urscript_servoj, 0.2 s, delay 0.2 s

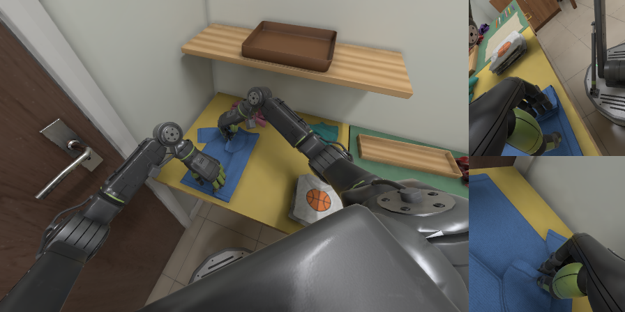R joints 39 31 -28 80 66 -75 -41, 548 -198 41, 1 0 -100, 50 86 0, 0, tips 15 40 125, 22 50 126, 2 47 125, -12 47 122, -28 49 109. L joints 49 7 -59 80 82 -93 -74, 374 -56 39, -1 0 -100, 71 70 -1, 36, tips 15 -21 124, 21 -72 125, 4 -72 125, -13 -73 121, -27 -75 110. Torso joints 368. Base. Head -23 54. Camera 90 -30 587, 54 -23 -81, -39 -92 0
servoj([0.6774, 0.5398, -0.4931, 1.3957, 1.1486, -1.3121, -0.7229]) # right
rq_move(255) # right
set_thumb([0.015, 0.040, 0.125]) # right
set_index([0.022, 0.050, 0.126]) # right
set_middle([0.002, 0.047, 0.125]) # right
set_ring([-0.012, 0.047, 0.122]) # right
set_little([-0.028, 0.049, 0.109]) # right
servoj([0.8631, 0.1243, -1.0282, 1.3986, 1.4249, -1.6259, -1.2886]) # left
rq_move(158) # left
set_thumb([0.015, -0.021, 0.124]) # left
set_index([0.021, -0.072, 0.125]) # left
set_middle([0.004, -0.072, 0.125]) # left
set_ring([-0.013, -0.073, 0.121]) # left
set_little([-0.027, -0.075, 0.110]) # left
set_torso([0.368])
set_base([0.000, 0.000, 0.0000])
set_head([-0.4040, 0.9437])

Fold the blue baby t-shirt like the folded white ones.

servoj([0.6183, 0.6313, -0.4550, 1.6013, 1.1051, -1.3246, -0.5916]) # right
set_thumb([0.019, 0.074, 0.107]) # right
set_index([0.019, 0.030, 0.116]) # right
set_middle([0.005, 0.038, 0.121]) # right
rq_move(159) # left
set_index([0.021, -0.073, 0.125]) # left
set_little([-0.028, -0.074, 0.109]) # left
set_base([0.000, 0.000, 0.0001])
